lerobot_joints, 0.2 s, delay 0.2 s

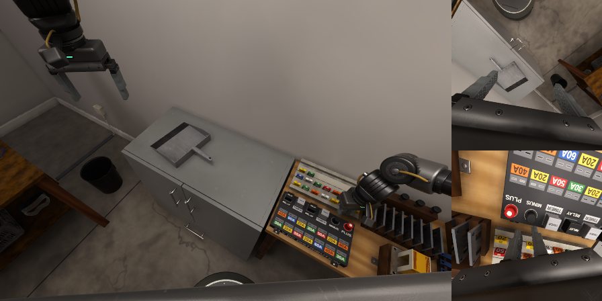R joints 42 64 -73 98 -64 -22 121, 375 -465 82, 0 0 -100, 11 99 0, 20. L joints 132 28 -129 93 -72 36 148, 552 288 508, 0 0 -100, 0 100 0, 110. Torso joints 918. Base. Camera 125 -4 807, 62 -3 -79, -5 -100 0
{"right_j1.pos": 42.0, "right_j2.pos": 64.5, "right_j3.pos": -73.5, "right_j4.pos": 97.8, "right_j5.pos": -64.1, "right_j6.pos": -22.1, "right_j7.pos": 121.3, "right_grip.pos": 18, "left_j1.pos": 132.1, "left_j2.pos": 27.8, "left_j3.pos": -129.2, "left_j4.pos": 92.9, "left_j5.pos": -71.7, "left_j6.pos": 35.6, "left_j7.pos": 148.1, "left_grip.pos": 100, "t1.pos": 917.7, "forward.pos": 0.0, "left.pos": 0.0, "turn_left.pos": 0.0}

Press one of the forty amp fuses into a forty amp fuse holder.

{"right_j1.pos": 45.1, "right_j2.pos": 61.3, "right_j3.pos": -74.8, "right_j4.pos": 95.0, "right_j5.pos": -66.0, "right_j6.pos": -21.8, "right_j7.pos": 104.5, "right_grip.pos": 18, "left_j1.pos": 132.1, "left_j2.pos": 27.8, "left_j3.pos": -129.2, "left_j4.pos": 93.0, "left_j5.pos": -71.7, "left_j6.pos": 35.5, "left_j7.pos": 148.1, "left_grip.pos": 100, "t1.pos": 917.7, "forward.pos": 0.1, "left.pos": 0.0, "turn_left.pos": 0.0}
